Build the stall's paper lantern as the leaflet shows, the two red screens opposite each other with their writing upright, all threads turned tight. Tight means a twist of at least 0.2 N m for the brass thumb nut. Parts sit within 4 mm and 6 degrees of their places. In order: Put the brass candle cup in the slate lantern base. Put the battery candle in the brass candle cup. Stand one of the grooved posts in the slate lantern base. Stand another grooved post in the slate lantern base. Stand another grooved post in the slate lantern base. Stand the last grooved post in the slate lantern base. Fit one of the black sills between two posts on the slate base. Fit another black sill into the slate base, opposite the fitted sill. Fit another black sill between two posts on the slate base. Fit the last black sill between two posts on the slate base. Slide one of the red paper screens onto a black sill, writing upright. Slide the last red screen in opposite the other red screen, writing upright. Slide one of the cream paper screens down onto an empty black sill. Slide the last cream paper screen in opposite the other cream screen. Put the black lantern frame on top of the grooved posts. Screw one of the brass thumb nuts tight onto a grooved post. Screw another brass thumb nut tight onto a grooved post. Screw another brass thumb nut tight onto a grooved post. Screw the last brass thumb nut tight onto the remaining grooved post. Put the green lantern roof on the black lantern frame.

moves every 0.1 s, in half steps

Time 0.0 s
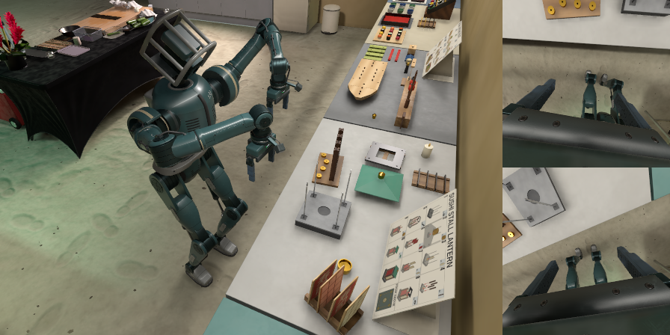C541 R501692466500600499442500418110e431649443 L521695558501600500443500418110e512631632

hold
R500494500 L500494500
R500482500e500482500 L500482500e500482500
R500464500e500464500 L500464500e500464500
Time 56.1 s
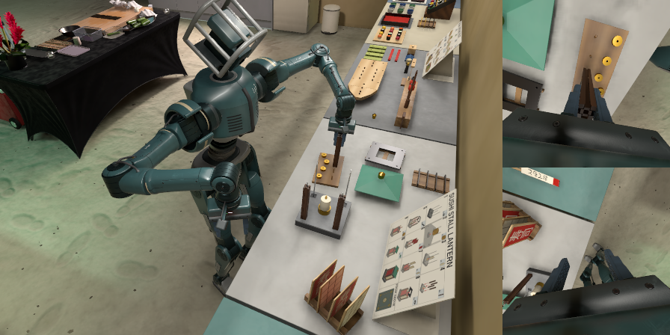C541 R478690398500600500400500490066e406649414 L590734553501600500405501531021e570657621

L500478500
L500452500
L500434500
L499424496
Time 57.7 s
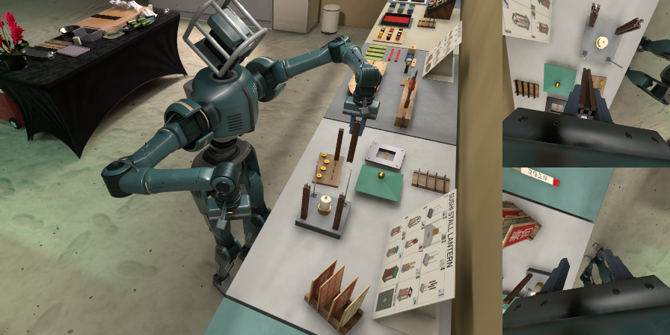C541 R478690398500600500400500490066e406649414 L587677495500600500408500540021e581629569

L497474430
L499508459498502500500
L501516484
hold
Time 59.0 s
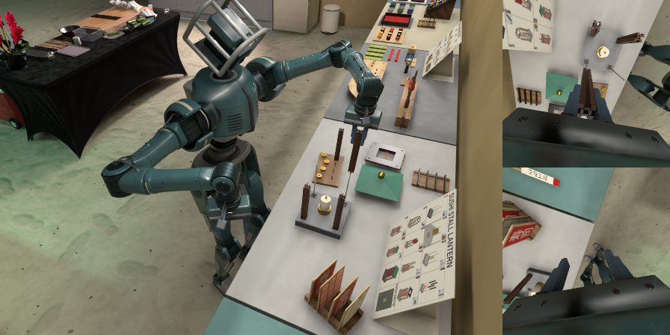C541 R478690398500600500400500490066e406648414 L587681485500600499409501542021e581630560

L500510500
hold
hold
hold
hold
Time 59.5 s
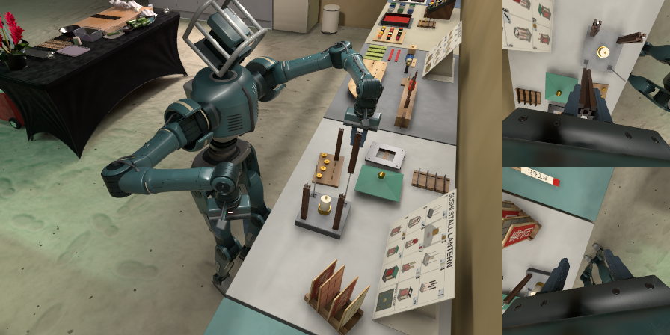C541 R478690398500600500400500490066e406648414 L587682485500600499409501542021e581631560

L500524498502500500500
L498548498
L498568498502500498500
L500576498e507526495
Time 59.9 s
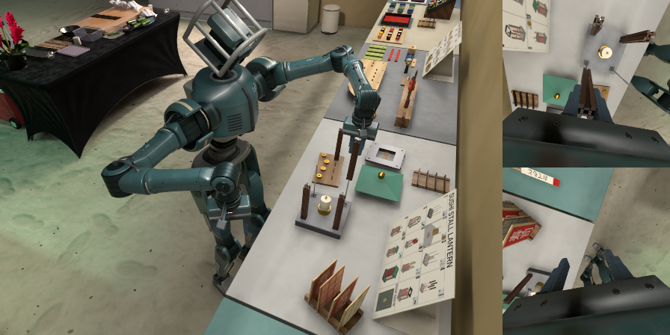C541 R478690398500600500400500490066e406648414 L587693484501600501409501542021e582634559

L500582500e507528493
L500584500
L502584500
L502584500
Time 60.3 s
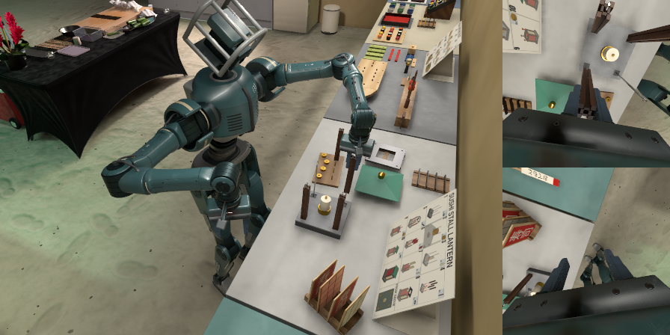C541 R478690398500600500400500490066e406648414 L587711485501600501409501542021e584642558

L502582500
L500580498e503532486
L500566498500498500500
L502548500
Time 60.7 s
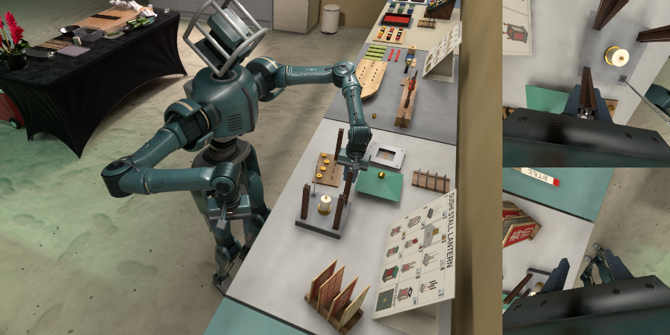C541 R478690398500600500400500490066e406648414 L587726485501600501409501541021e584649556

L502534500
L502524498
L502512498
hold
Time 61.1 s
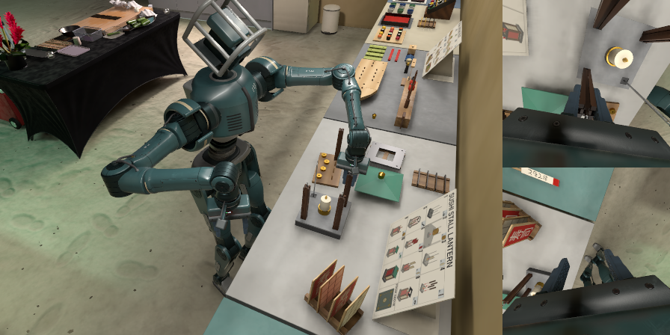C541 R478690398500600500400500490066e406648414 L586730485501600501409500541021e585652555

hold
L502504498
L502502498500500500516
hold
hold
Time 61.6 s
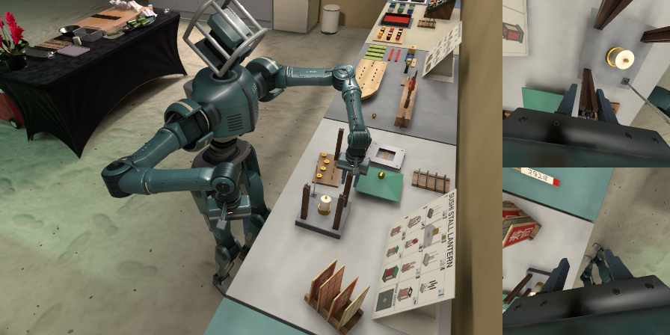C541 R478691398500600500400500490066e406649414 L587731484501600501409500541037e585652555

hold
L499494504500500500510
L504478511
L514460523
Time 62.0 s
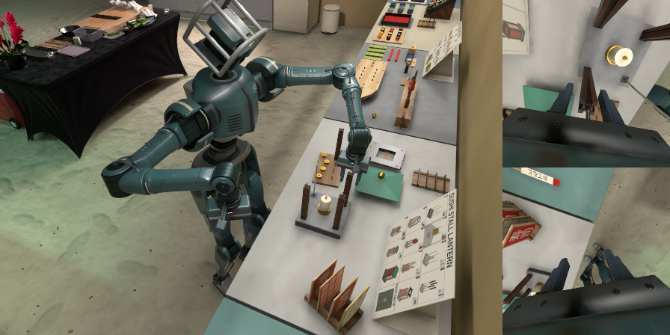C541 R478690398500600500400500490066e406649414 L588727486501600501409500541047e585651557

L535460555500498500500
L551470587500496500500e508484587
L557474608500494502500e503482604
L552474613500494502500
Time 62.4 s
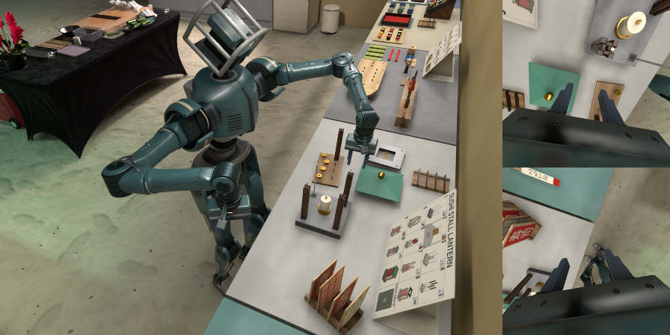C541 R478690398500600500400500490066e406648414 L597721502501600501408500539047e586647573

L537476619500494500500
L520478622500496500500
L503478625500496500500
L491480626502496500500
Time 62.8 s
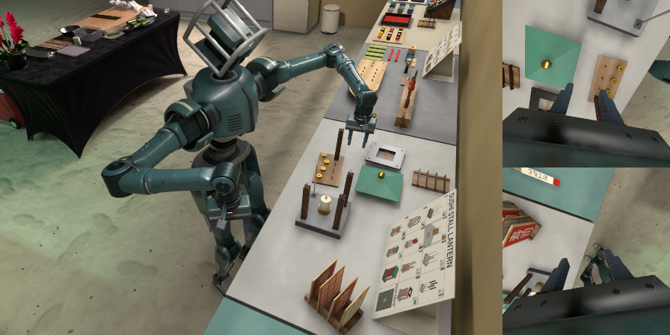C541 R478690398500600500400500490066e406649414 L601716531501600500406501535047e582648599

L481480627502496500500
L475482626502496502500
L474484621502496502500
L476490609500496500500
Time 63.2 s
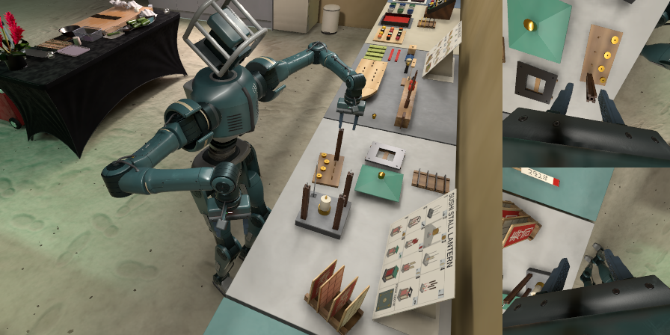C541 R478690398500600500400500490066e406649414 L596712557500600500405500532047e568655623

L482508574
L490526541
L497524516
hold
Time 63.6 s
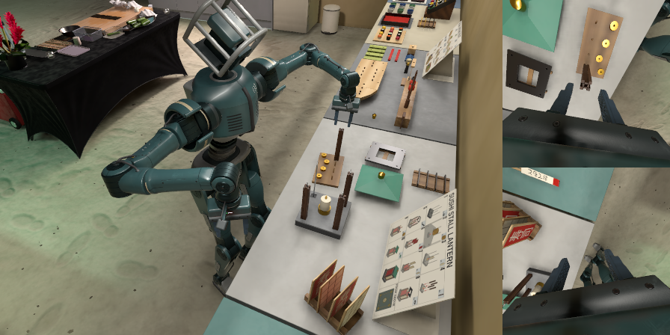C541 R478690398500600500400500490066e406649414 L594715565500600500405500532047e560659632

hold
hold
L502518500
L502536500502498500500
L502544500
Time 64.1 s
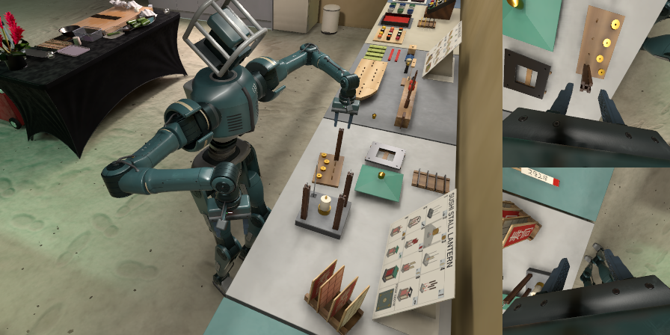C541 R478690398500600500400500490066e406649414 L594718565500600500405500531047e560659631

L502544498
L500546500
L500546500
L500544500
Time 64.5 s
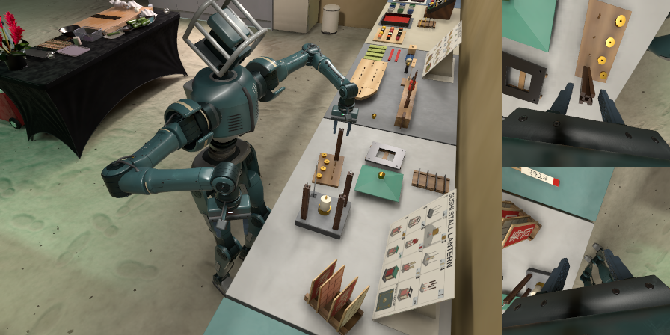C541 R478690398500600500400500490066e406649414 L595729565500600501405500531047e562659630

L500540500
L500524500
hold
hold
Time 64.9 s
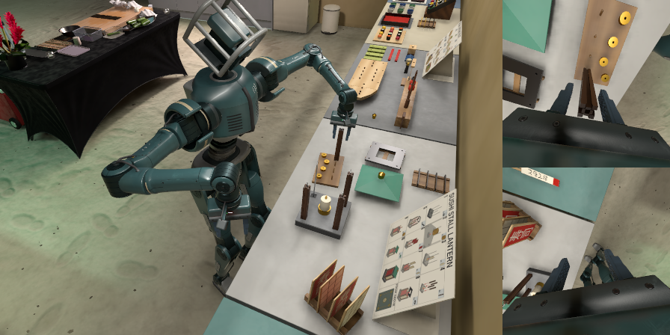C541 R478690398500600500400500490066e406649414 L595734565500600501405500531047e563659629

L500500500498500500460
L500500500498500500460
L500500500500500500460
L500500500500500500463
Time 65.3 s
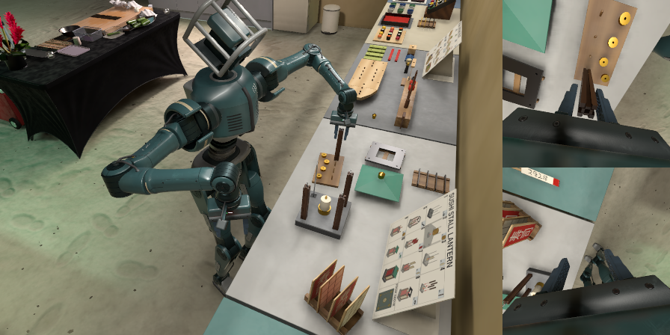C541 R478690398500600500400500490066e406649414 L595734565500600500405500531028e562659630

hold
hold
hold
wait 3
L500474500
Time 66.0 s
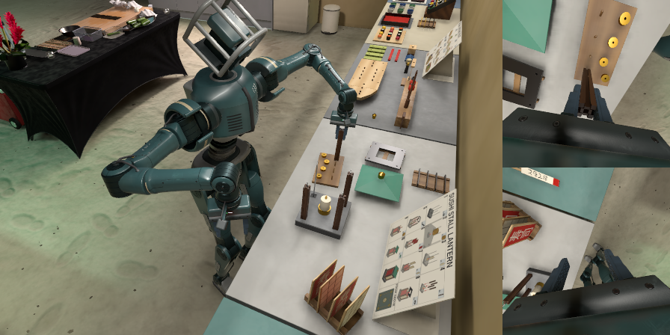C541 R478690398500600500400500490066e406649414 L595734565500600500405500531021e562659630

L497446495
L485432473500502500500
L469432446
L457430423502504500500e541472457
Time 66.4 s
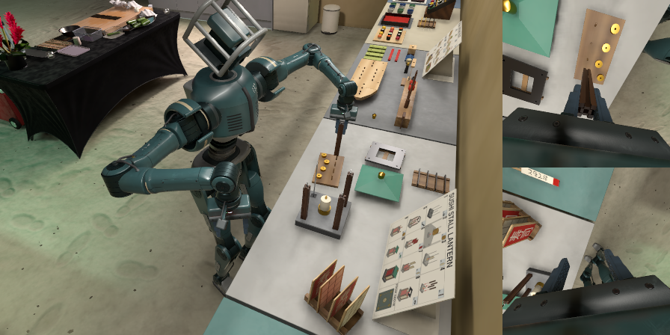C541 R478690398500600500400500490066e406649414 L591722559501600500405501531021e563658628

L453428414502504500500e549458442
L452426410500504500500e551452432
L449426411500504500500e546448427
L447424411500506500500e542442418
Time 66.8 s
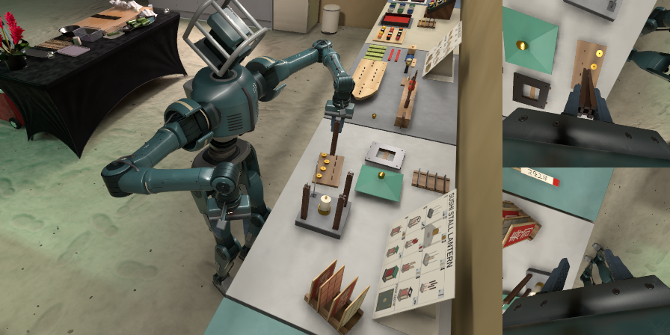C541 R478691398500600500400500490066e406648414 L581706540501600500406501534021e574648615

L449424411e534438413
L452424410500504502500
L452426410500504502500
L450426407498504500500
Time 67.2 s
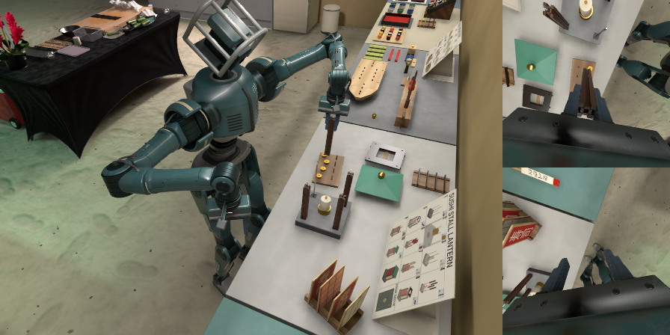C541 R478690398500600500400500490066e406648414 L572692523500600501407500537021e580635595

L450426409498504500500e500440402
L451428414500506500500e491442407
L456436421e485452414
L468472441e491474439
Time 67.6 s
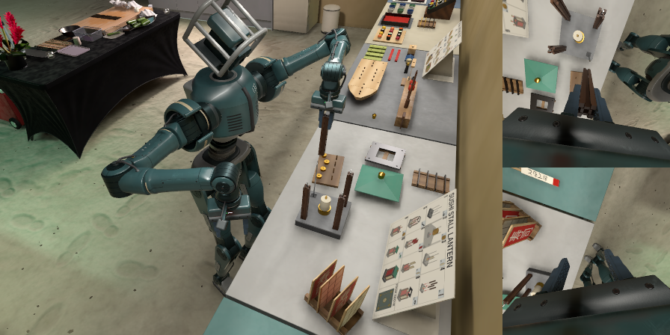C541 R478690398500600500400500490066e406649414 L560675502500600501408500540021e579624575

L482506466498502502500e496494465
L494516487
hold
hold
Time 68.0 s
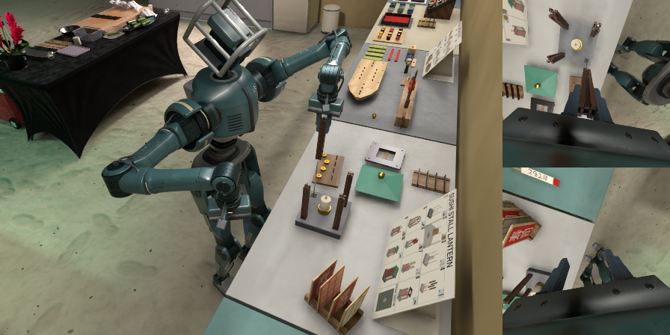C541 R478690398500600500400500490066e406649414 L558676498500600500409500541021e578623570

hold
L498512500
L496522501
L498522502
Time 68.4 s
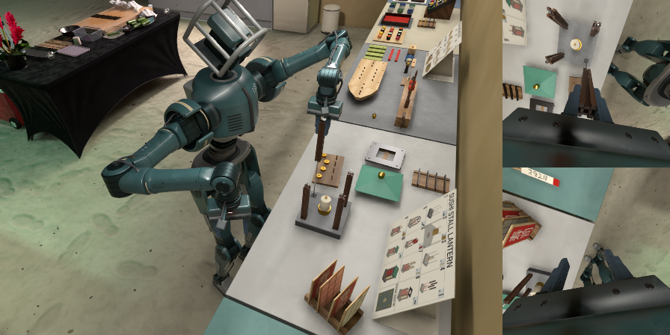C541 R478690398500600500400500490066e406649414 L557679498500600500409500541021e579624570

L500518500
L500516500
L500514500
L500508500
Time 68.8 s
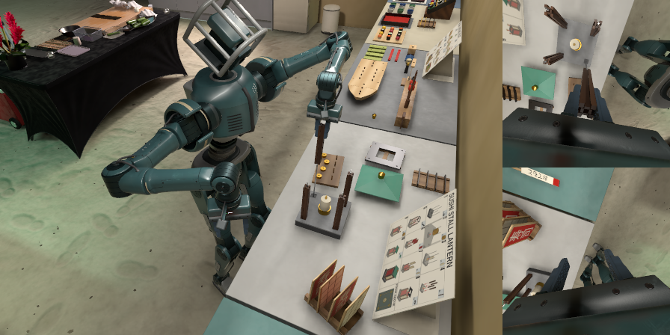C541 R478690398500600500400500490066e406649414 L557682498500600500409500541021e579625570

hold
hold
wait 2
L500524500
L500550500500500498500
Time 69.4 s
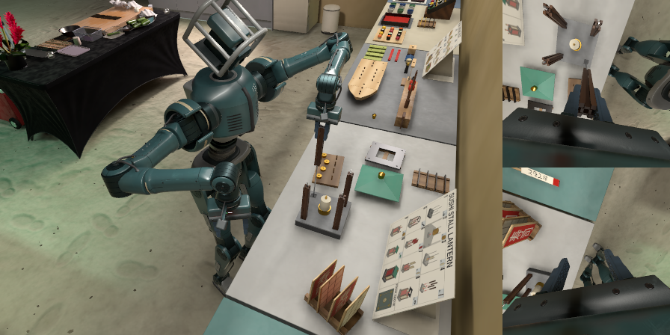C541 R478690398500600500400500490066e406649414 L557685498500600500409500541021e580626570

L500568500
L500576500e510524492
L500582500e510526492
L502584498e510532488
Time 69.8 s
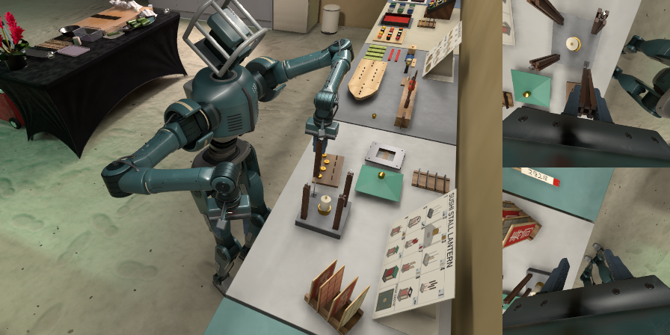C541 R478690398500600500400500490066e406649414 L557702498500600500409500541021e582632568

L502584498e511536486
L502582498e509536483
L502584498
L504580499
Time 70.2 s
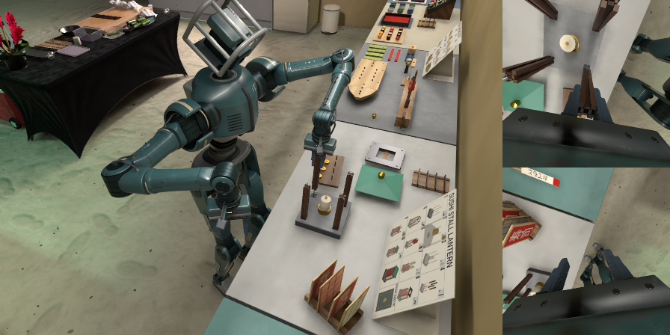C541 R478690398500600500400500490066e406648414 L557720498500600500409500542021e584640564

L504566499
L504548499
L504534499
L504524499
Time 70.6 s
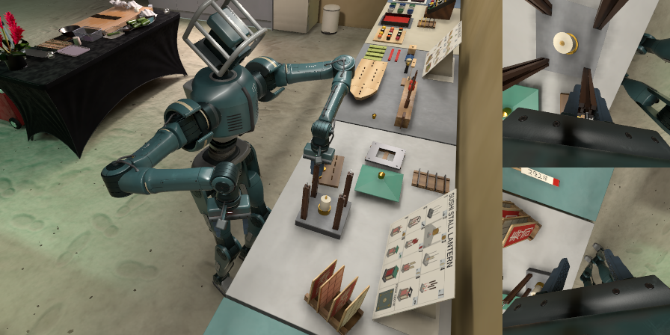C541 R478690398500600500400500490066e406648414 L557729498500600500409500542021e585646562

L505512497
L505506497
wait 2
L504504499
L504502499498498500516
hold
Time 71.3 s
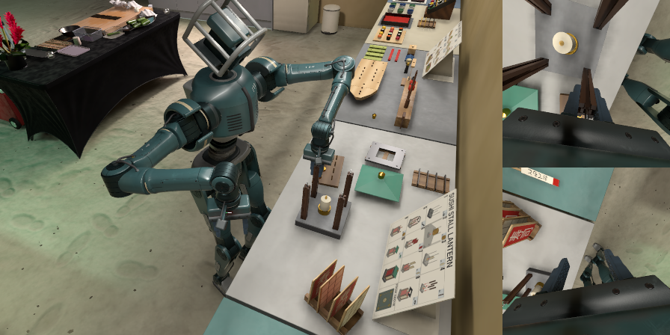C541 R478690398500600500400500490066e406649414 L557730498500600500409500542021e585646562

L502502498500500500500
hold
L498494500
L500474500e497480504
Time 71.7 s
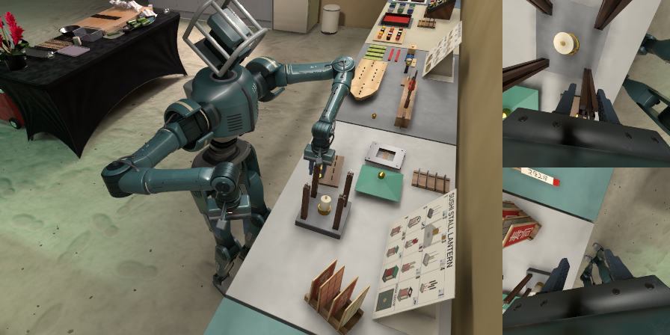C541 R478690398500600500400500490066e406648414 L557730498500600500409500541037e585647562

L500448500
L503420505
L509410516500498500500
L534440549500490500500
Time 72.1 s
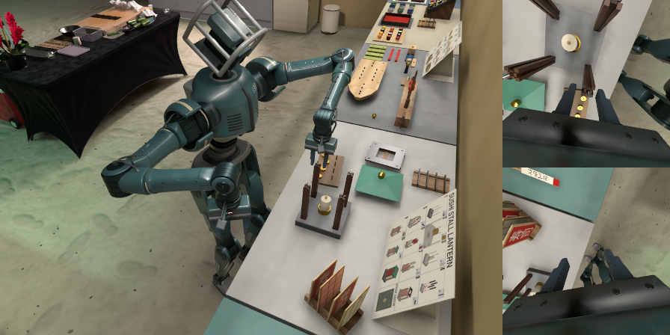C541 R478690398500600500400500490066e406648414 L558715499501600499409501541037e584639567

L560482582500482500484e498498608
L573518601500480500500e494518619
L573534601500480500500e488532620
L571542599502480500500e481538612
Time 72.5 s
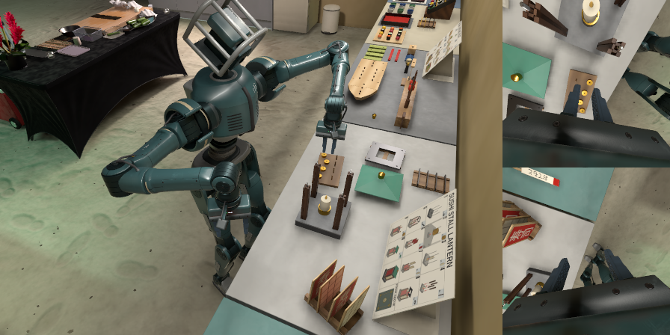C541 R478690398500600500400500490066e406648414 L572716518501600499404501528021e583642591

L573544599502480500500e473540605
L575542599500480500500e464536597
L573542599500480500500
L572540597500480500500
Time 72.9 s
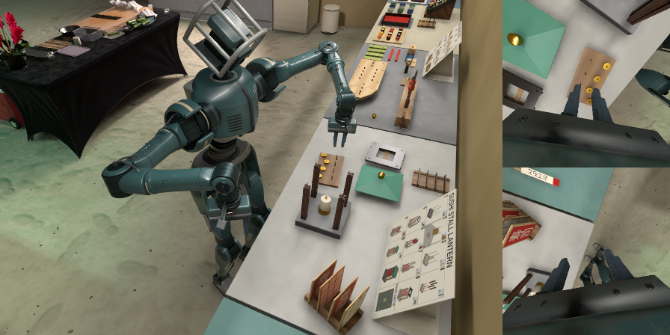C541 R478691398500600500400500490066e406649414 L586724537500600499401501515021e576650612

L573542599500480500500
L573542599500480500500
L573542599502480500500
L574542597502480498500
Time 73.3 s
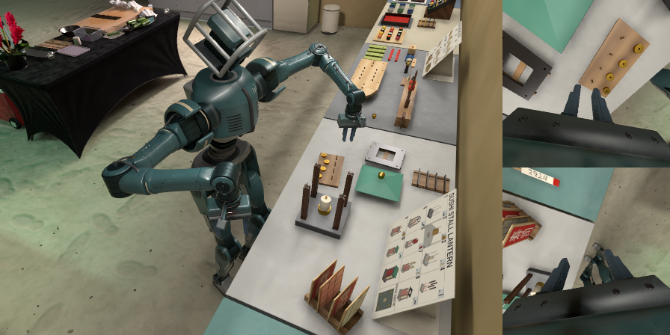C541 R478690398500600500400500490066e406649414 L603734561500600500400500499021e568657624

L574542597500480498500
L575542599500480500500
L575542599500480500500
L574542595500480498500
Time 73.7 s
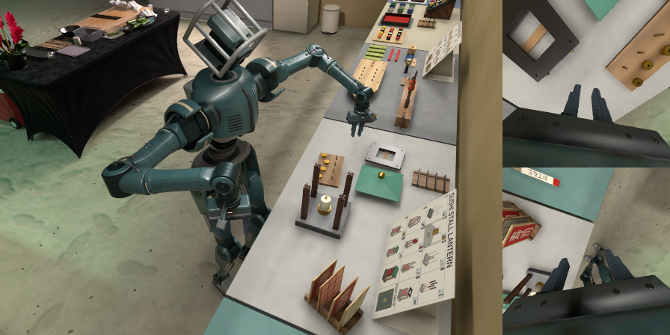C541 R478690398500600500400500490066e406649414 L619743583500600500401500484021e565659627

L574540595500480498500
L574540595500480500500
L571540590498480500500
L558532574500484498500
